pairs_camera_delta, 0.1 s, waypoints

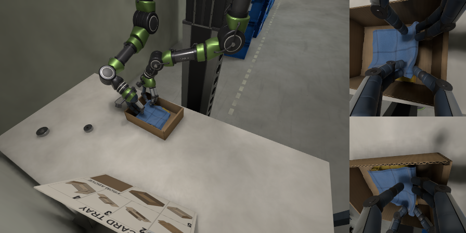R -189 -30 863, 29 64 71, -80 -24 54, 14, tips 0 -16 145, 12 15 146, -12 15 146. L -142 -83 908, 1 91 41, -81 -24 54, 14, tips 0 16 145, 12 -15 147, -12 -15 147. Base. Camera 693, -2 -66 -76

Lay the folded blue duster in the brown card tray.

R: position x=-4 y=-4 z=-2 rotation rx=-0.3 ry=+0.4 rz=-0.3 grip=+6 thumb thumb_x=+0 thumb_y=-3 thumb_z=+0 index index_x=+0 index_y=+4 index_z=+0 middle middle_x=+0 middle_y=+4 middle_z=+0 | L: position x=-4 y=-4 z=-2 rotation rx=+0.3 ry=-0.2 rz=+0.2 grip=+6 thumb thumb_x=+0 thumb_y=+3 thumb_z=+0 index index_x=+0 index_y=-3 index_z=+0 middle middle_x=+0 middle_y=-3 middle_z=+0
